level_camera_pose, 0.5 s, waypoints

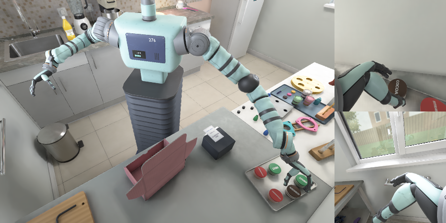R -635 536 682, 36 57 -74, -92 5 -40, 81, tips 13 -10 103, 18 89 104, 3 90 105. L 533 720 272, -18 82 -55, -95 0 30, 63, tips 13 -1 105, 18 -77 105, 3 -77 105. Base. Camera 775, 0 71 70, 100 0 0
R341634420536557426408505460081t500500500i500500500m500500500 L633680318482582445405500530063t500500500i500500500m500500500 B500500500

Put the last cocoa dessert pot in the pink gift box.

R341634420536557426408506460081 L632687316482582445405500531053t500495500i500505500m500504500
